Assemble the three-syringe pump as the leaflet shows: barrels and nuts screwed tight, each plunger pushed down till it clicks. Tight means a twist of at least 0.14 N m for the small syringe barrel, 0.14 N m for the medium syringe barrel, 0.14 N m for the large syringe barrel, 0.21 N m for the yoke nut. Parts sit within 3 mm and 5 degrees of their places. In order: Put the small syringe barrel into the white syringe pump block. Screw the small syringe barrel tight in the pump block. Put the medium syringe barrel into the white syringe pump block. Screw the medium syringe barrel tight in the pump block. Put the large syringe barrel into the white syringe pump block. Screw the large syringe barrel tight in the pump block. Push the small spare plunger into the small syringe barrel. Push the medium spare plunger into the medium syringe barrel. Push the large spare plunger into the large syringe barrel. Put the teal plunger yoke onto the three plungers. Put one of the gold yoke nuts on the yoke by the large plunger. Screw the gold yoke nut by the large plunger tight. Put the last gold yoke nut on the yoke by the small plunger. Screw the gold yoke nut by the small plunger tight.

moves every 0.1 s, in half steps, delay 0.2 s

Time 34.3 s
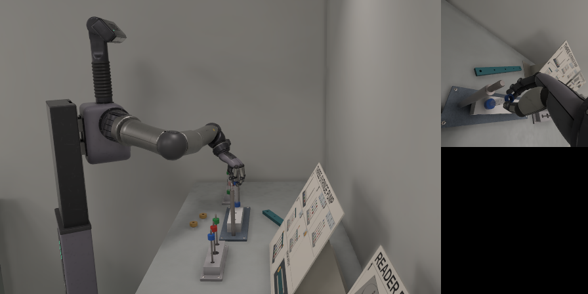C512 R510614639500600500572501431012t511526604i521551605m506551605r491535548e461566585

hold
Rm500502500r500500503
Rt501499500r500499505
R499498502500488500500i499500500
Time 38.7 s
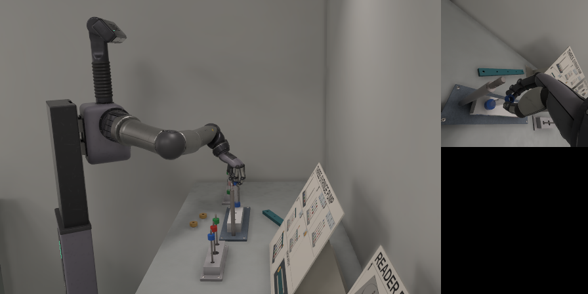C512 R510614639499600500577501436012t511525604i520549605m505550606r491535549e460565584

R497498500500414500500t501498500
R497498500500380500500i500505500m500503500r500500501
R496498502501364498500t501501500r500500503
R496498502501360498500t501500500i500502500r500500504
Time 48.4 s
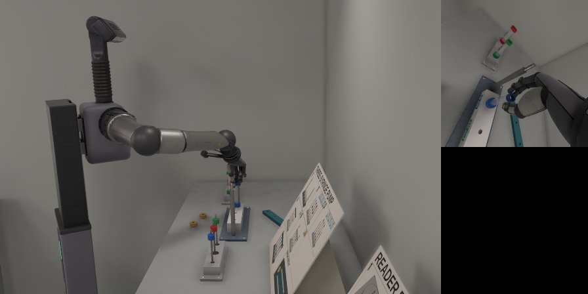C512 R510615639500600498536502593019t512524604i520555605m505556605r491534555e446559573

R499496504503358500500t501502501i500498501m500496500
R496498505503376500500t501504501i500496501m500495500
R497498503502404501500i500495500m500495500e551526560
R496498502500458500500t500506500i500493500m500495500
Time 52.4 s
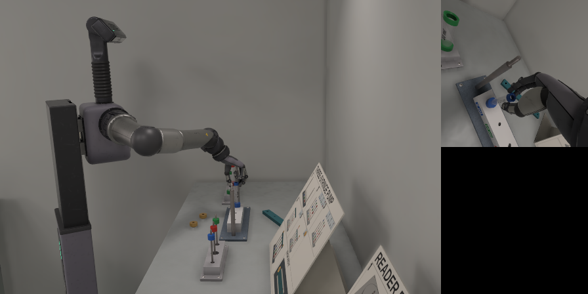C512 R509615639498600499594502535020t513523605i520556606m505555606r491534555e444559572

R503496503503382497500t500500499m500500499
R500496503503376497500
R500496503504368498500
R499496504503362500500e576530555
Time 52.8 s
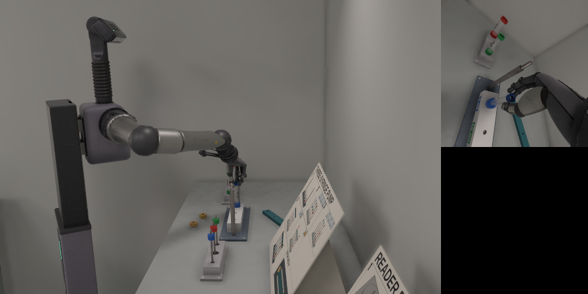C512 R510615639499600498552502585020t513523605i520556606m505555606r491534555e444559572

R499496507503356500500
R498496506503358500500t500502501i499496500m500497501
R499496504503376500500t500504501i499494500m500496501e571530574
R497496503502404501500t500504500i500494500m500495500
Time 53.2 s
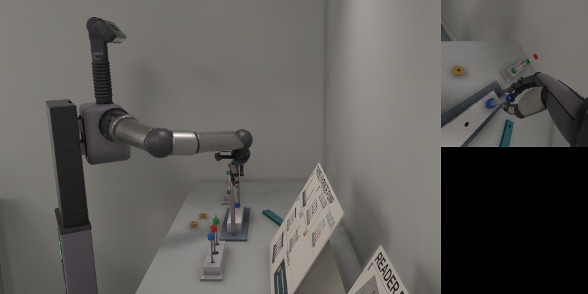C512 R510615639500600499479501598020t513523604i520556606m505555605r491534555e455563580

R496498502500458500500t500506500i500494500m500494500
R497500500500512500500t500501499i500499499m500494499
R497500500498568499500t500503499i500498499m500499499
R498500499499608502500t500508498i499495499m500498499
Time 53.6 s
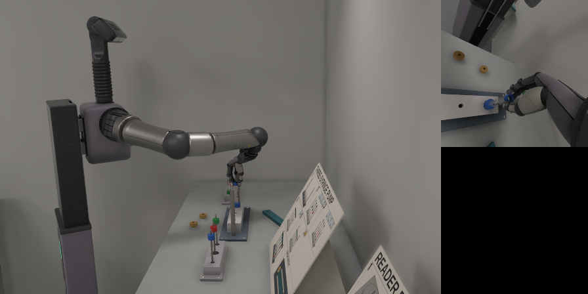C512 R510614640500600500429500570013t513525605i520551606m505550606r491534555e465567590

R497498500500632500500t501513496i499493498m500496497r500500498
R497498500500640500500t502515495i498492497m499493497
R497498500501638498500t504514496r500500498
R499498502503634500500r500500498
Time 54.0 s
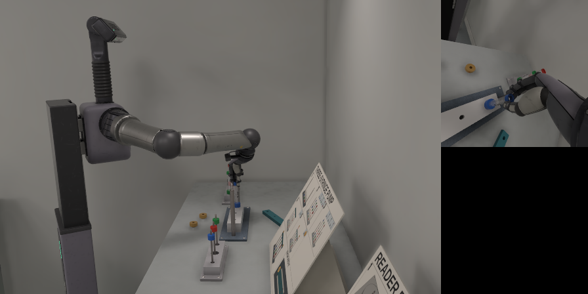C512 R510615639500600499470501595010t511527605i520549606m506550606r491534555e457564581

R499498502503626500500r500500498
R497498503503620500500r500500498
R497498503501614498500
R497498503501614498500r500500498
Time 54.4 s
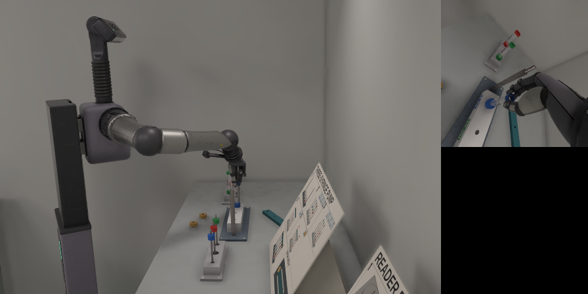C512 R510615639499600498545502589009t511528604i520550605m505550605r491534552e445559573

R499498502500618497500
R499498502500626497500
R499498502500634497500t504512496i499491497m500492496r500501498
R499498502498642496500e578536554
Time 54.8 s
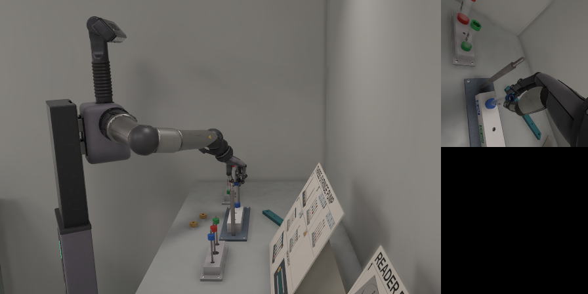C512 R510615639498600499590502544009t512528604i520550605m505550606r491534550e443559572

R499498502498644496500
R499498502498632496500t502506499i499496499m500497499
R497498503497608497500t499500500i499501500m500501501r500499501e566538565
R497498503497560497500t500499500i499502500m500503501
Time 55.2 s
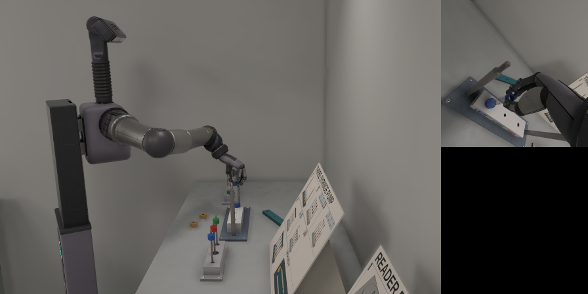C512 R510615639498600501595502468009t512528604i521550605m505549605r491535548e454563579

R499498502498506499500t501498500i500504500m500504500
R499498502500448500500t501497500i500504500m500504500
R497498500500402500500t501497500i500504500
R497498500500374500500
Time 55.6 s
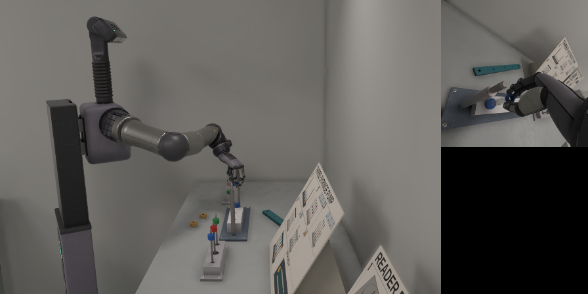C512 R510615640500600500573500432014t511526605i521552606m505552606r491534549e462568586

R497498500498362499500r500500503
R499496502501362498500r500500505
R497496503501368498500t501500500
R499496502501374498500i499500500r500500504
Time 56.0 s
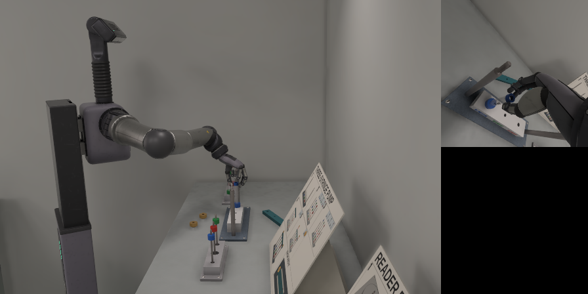C512 R510615639499600500599501487020t512523605i521556606m505555606r491534549e451562576

R502496501503380497500
R504496501503384497500
R504494501503382497500
R503494503503378497500
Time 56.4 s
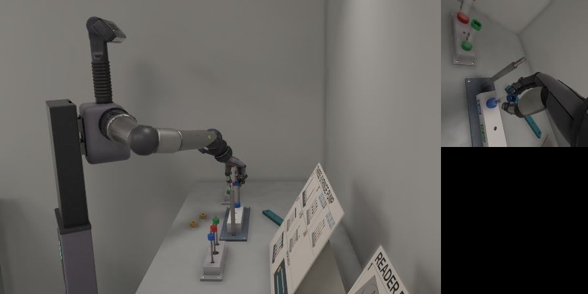C512 R509615639498600499582502557020t513523605i520556606m505555606r491534555e442559571

R500496503504372498500m501500499
R499496504503364500500e570528547
R499496507503358500500
R498496506503356500500e588536576
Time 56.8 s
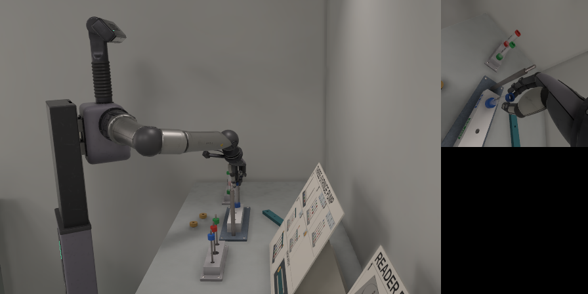C512 R510615639500600498528502596020t513523605i520556606m505555606r491534555e447560574

R499496504503366500500t500505500i500494500m500496500
R497498503502388501500
R496498502502428501500t500505500i500494500m500496500
R497498500500484500500t500500499m500495501
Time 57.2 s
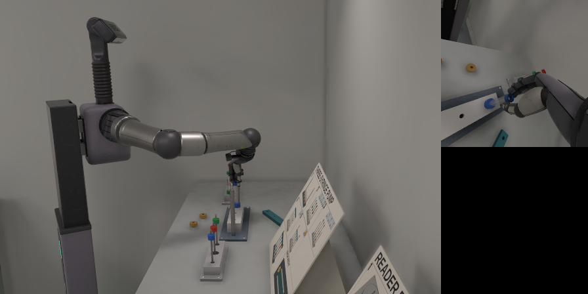C512 R510614639500600500451501587018t513524605i520555606m506555605r491534555e461565585

R497498500498542499500t500500499i500499499m500495500
R497500500498592499500t500505499i500496499m500500499
R498500499500622500500t500511498i499494498m499499498r500500499
R498498499500638500500t501515496i499493498m499496497r500500497
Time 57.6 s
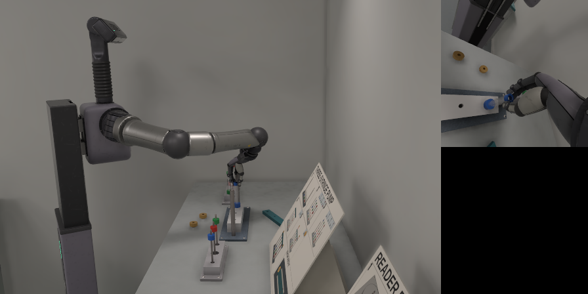C512 R510615640500600500434500575013t513525605i520551606m506550606r491534555e464566588

R499498502502642501500t503514495i499493497m499494497
R497498503501636498500t504513496i498492497
R497498503503630500500r500500498
R497498503501622498500r500500498
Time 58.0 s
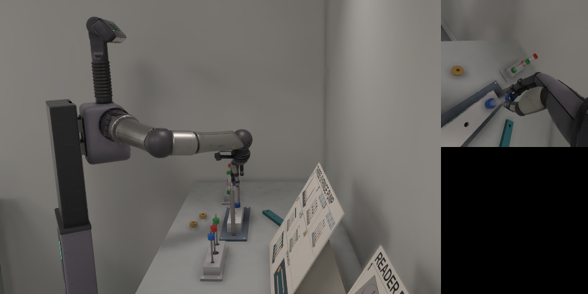C512 R510615639500600498500502600009t511529604i521550606m505551605r491534553e452562577

R497498503503616500500r500500498
R499498504501614498500
R500498503501616498500r500501498
R500498503501620498500
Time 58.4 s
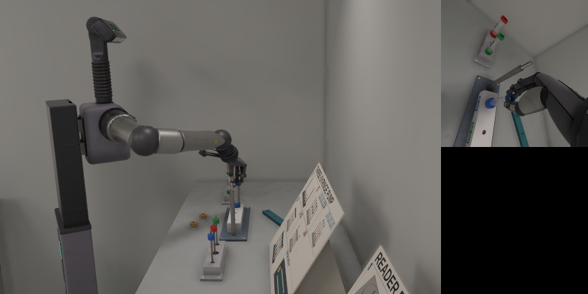C512 R510615639499600498566502575009t511529604i520550605m505551605r491534551e443559571

R500498503500630497500
R500498503500638497500t505512496r500501498e569528546
R502498501500644497500
R502498501498640496500t503508497i499494498m500496498e588544573
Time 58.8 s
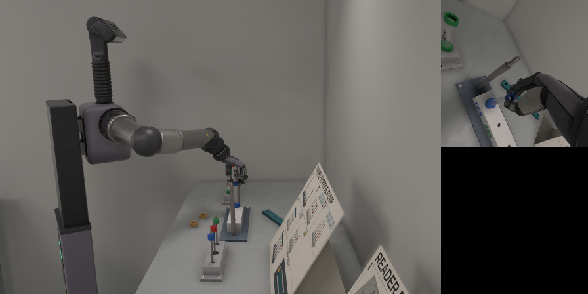C512 R510615639498600500598502518009t511529604i520550605m505551605r491535549e446560573

R502496501497622497500t501503500i500498500m500499500r500500501
R499498502497594500500t499500500i500501500m500501500r500499501
R499498502497558500500t500499500i500503500m500503500r500499501
Rt501498500i500505500m500504500
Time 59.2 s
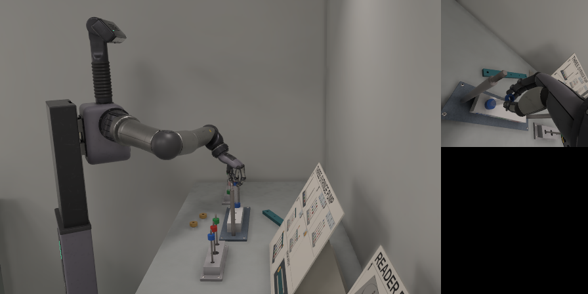C512 R510615640500600501583501444010t511527604i520550605m504550604r491536547e459566583

hold
Rt501499499m500501500
hold
hold
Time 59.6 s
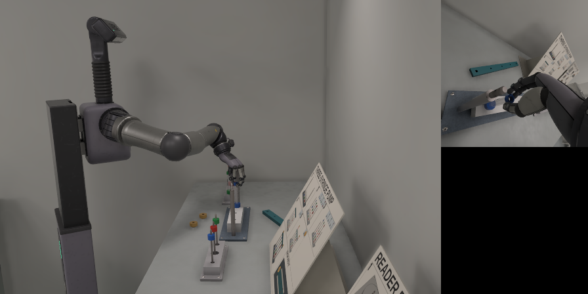C512 R510615640500600500567500425017t510524605i520554606m505554605r491535548e463568588

R497498500500486500500i500501500r500500501
R497498500500464500500t501499501m500501501r500499504
R497498500500430500500r500499505
R499498502500398500500r500499505
R499498502500374500500t501500500m501501500
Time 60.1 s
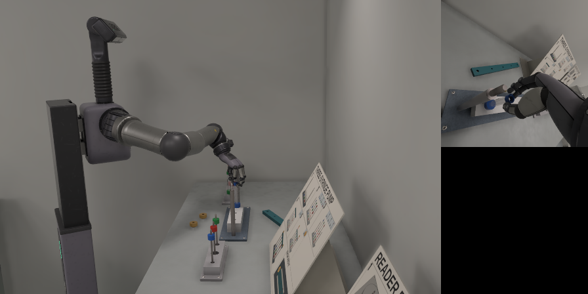C512 R510615640500600500572500430018t511524604i520556606m505554605r491534550e462567587

R496498502500362500500r500500502
R496498502501362498500
R496498502501368498500
R499496502501374498500
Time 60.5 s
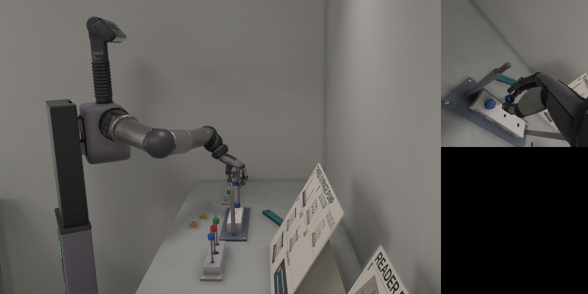C512 R510615639499600499599501487020t512523604i520556606m505556605r491533555e451562576

R502496501501382498500
R504496501504386498500
R504496501504386498500
R503496503504382498500
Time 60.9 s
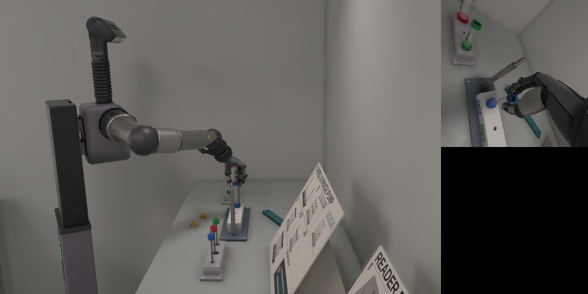C512 R509615639498600499582502557020t512523604i520556606m506556605r491534555e442559571

R500496503503374497500
R498496506501366498500
R498496506503358500500
R498496506503356500500e586538575
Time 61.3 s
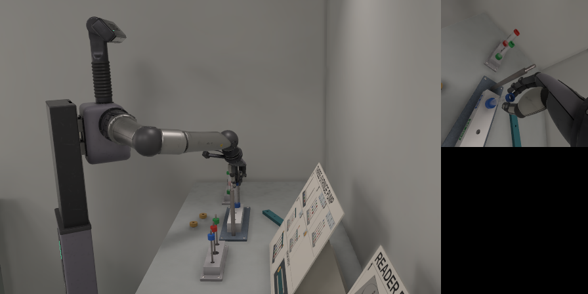C512 R510615639499600499530501595020t512523604i520556606m506556605r491534555e447560574

R499496504503364500500t500505500i500494500m500495500
R497498503503386500500
R496498502502424501500i500493500m500494500
R497498500500478500500t500499500i500493500m500494500
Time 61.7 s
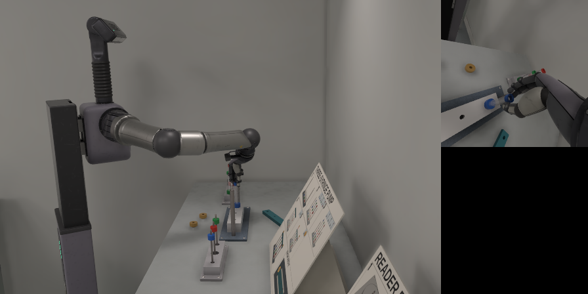C512 R510615639500600499453501588018t512524604i520555606m506555605r491534555e460565584

R497500500498534499500i499498500m500494500
R497500500498586499500t500507498i499497498m500499498
R498500499498620499500t500513497i498496498m499498498r500500498
R498500499500638500500t501517495i499494497m499496496
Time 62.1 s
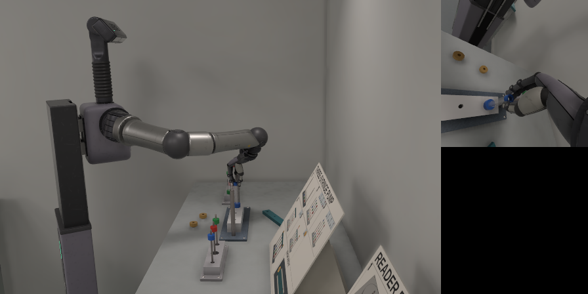C512 R510615640500600500433500574012t513524605i521549607m506549606r491534555e464566589

R499498502502642501500t503514496m499493497r500500497
R499498502502636501500i499493498
R499498502503630500500r500500498
R499498502501622498500i498493498r500500498
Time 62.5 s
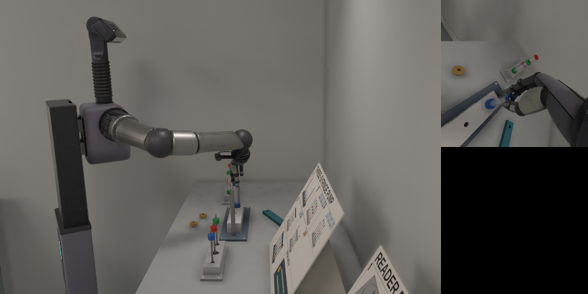C512 R510615639500600498498502600009t511528604i520549605m505551605r491534553e452562577

R497498503501616498500
R497498503501614498500i498492497r500500498
R499498502501616498500
R499498502500620497500r500501498
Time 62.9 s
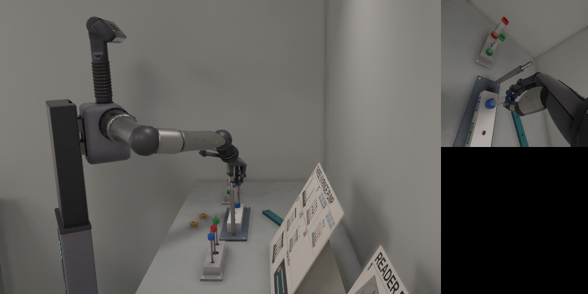C512 R510615639499600499564502577009t512528604i520550606m505551605r491534551e443559572

R499498502500628497500
R500498500498636496500e566528543
R501498498498644496500t506511497m500491496r500501499
R501496498497642497500e589548574
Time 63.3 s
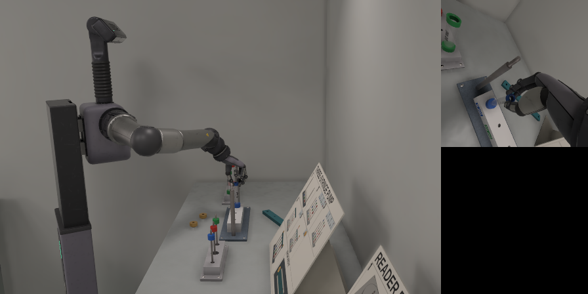C512 R510615640498600500598502520009t510529604i521549605m505552606r491534548e445560573

R500496497497624497500
R497498500498598499500
R496498499498562499500t505513496i498496499r500501499
hold
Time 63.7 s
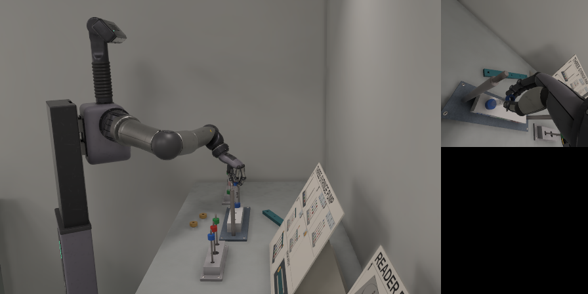C512 R510615640499600501584501445009t511527604i520547605m505551605r491535548e459566583

R493496496i499499500m500490496
hold
hold
hold
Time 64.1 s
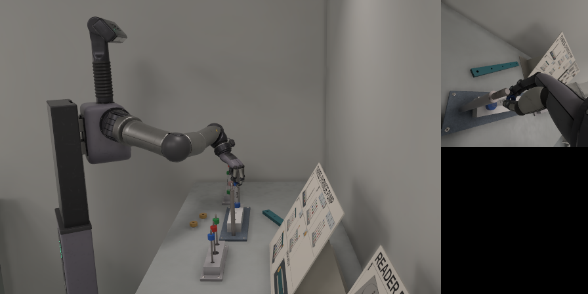C512 R511615640500600501566500425008t513528604i520547605m505552606r491536547e463569588

R497498500500500500500
Rt501512496i499496498
hold
hold
R497498500500500500500
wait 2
Rt503512496i500498499m499489495
Rt502508498m499492497
Rt501502499i500499500m500498499
Rt500499500i500501500m500501500
Rt500498500i500502500m500502500
Rt500497500i500504500m500503500
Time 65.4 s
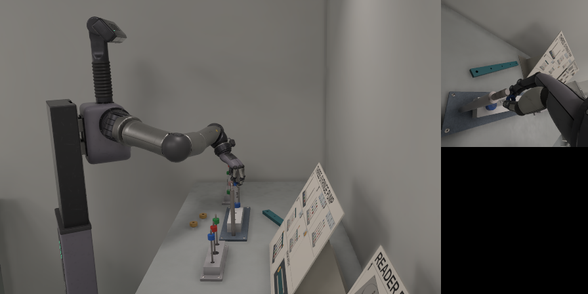C512 R511615640500600501565500424010t513527605i520547605m506553606r491536547e464569589

Rt500496500i500506500m500504500
Ri500508501r500499504
Ri500506500m499501499
Ri500503500r500499504
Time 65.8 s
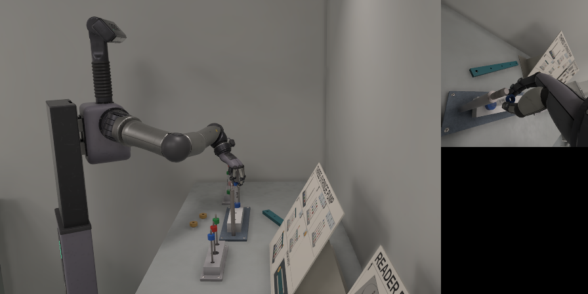C512 R510615640500600501566500425018t512523605i520552605m506556606r491536547e464569589

Rr500499504
R499498502500498500500t500495500i500504500m500504500r500499504
R496500499503492500500t500494500i500506500m500506500r500499504
R495502496504484498500m500505500
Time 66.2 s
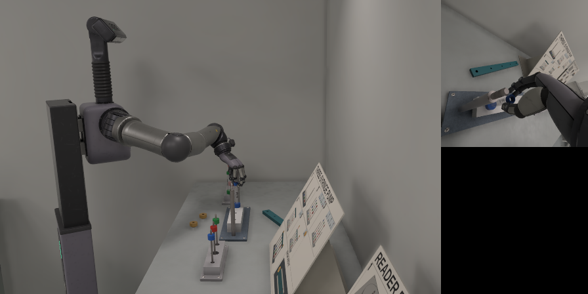C512 R510615640500600501566500425022t512522605i520556605m505557605r491535552e464569589

R495504496508474497500
R495504496512466495500
R497506497515460495500
R498506499518458494500
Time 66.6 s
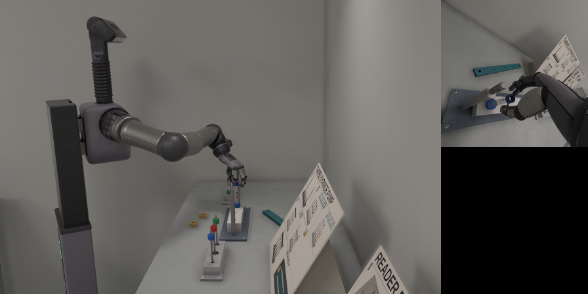C512 R510615640501600504573502432033t512517605i520562605m505562605r491534555e461568586

R498506499518458494500
R498506499518458494500
R498508499518456494500
R498508499518456494500
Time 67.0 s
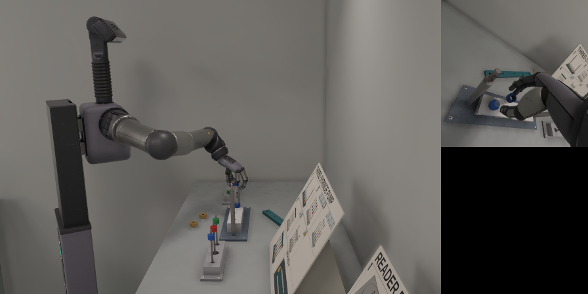C512 R510617639502599514587505451033t512517605i520562605m505562605r491534555e454564579

R498508499518458494500
R498506499518458494500
R501508498518458494500
R501506498518458494500
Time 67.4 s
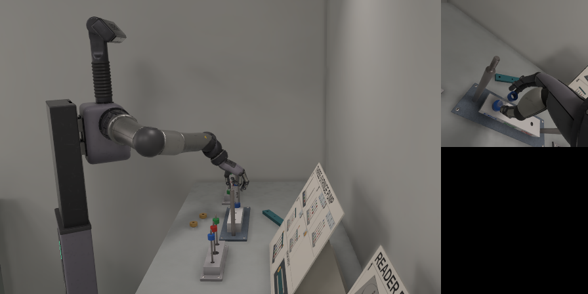C512 R510618639500597524597506475033t512517605i520562605m505562605r491534555e446560573

R501506498517458493500
R500506500517458493500
R500508500517458493500
R501514498517462493500
